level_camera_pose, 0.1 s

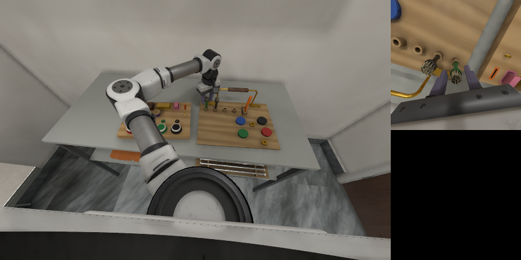R 64 507 543, -1 100 1, -87 0 -49, 40. Base. Head 4 56. Camera 598, 0 83 56, 100 0 0
R516627386499600501413500451040 B500500500 E500500

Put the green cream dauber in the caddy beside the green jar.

R516627386500600501413500451024
